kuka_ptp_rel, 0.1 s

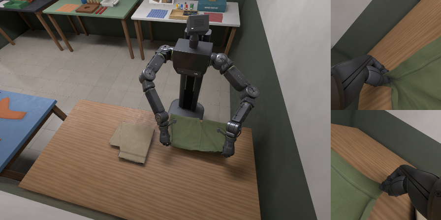R joints 96 10 -124 62 -97 24 -121, 685 7 72, 3 25 -97, 97 21 9, 0, tips 12 39 103, 20 37 104, 4 43 107, -11 38 102, -23 40 92. L joints 63 54 -66 78 52 -51 34, 652 364 71, 9 1 -100, -99 -9 -9, 0, tips 13 -33 106, 20 -42 106, 2 -40 106, -11 -38 102, -23 -40 92. Torso joints 677. Base. Camera 1058 140 1045, -53 -21 -82, -31 95 -4

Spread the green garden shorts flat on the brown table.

; hold
